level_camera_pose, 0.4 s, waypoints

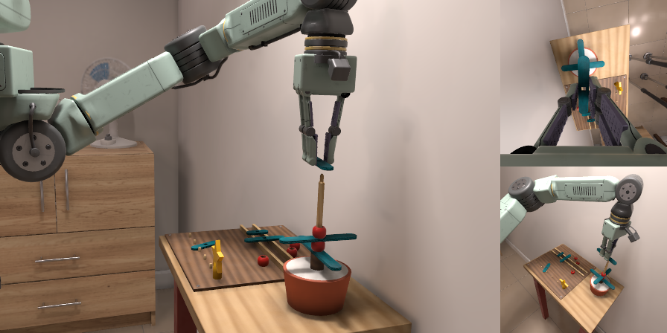R 111 115 765, -1 100 0, -99 -1 -14, 18. Base. Camera 353, 0 18 98, 100 -3 0
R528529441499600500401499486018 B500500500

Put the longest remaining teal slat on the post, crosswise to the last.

R529530436500600500403500474008
